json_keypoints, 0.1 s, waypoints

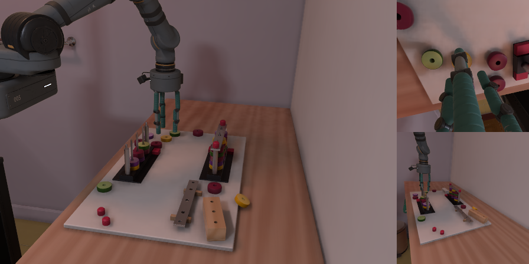R 431 337 60, 0 0 -100, 49 -87 0, 51. Base. Camera 722 -754 504, -15 91 -38, 98 17 3
{"arm": {"points": [431.4, 336.7, 179.6, 413.8, 367.8, 59.7, 448.9, 306.2, 59.5]}, "base": [0.0, 0.0, 0.000]}

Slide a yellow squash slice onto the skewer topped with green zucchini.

{"arm": {"points": [434.2, 336.8, 161.6, 416.5, 368.0, 41.8, 452.1, 306.7, 41.5]}}
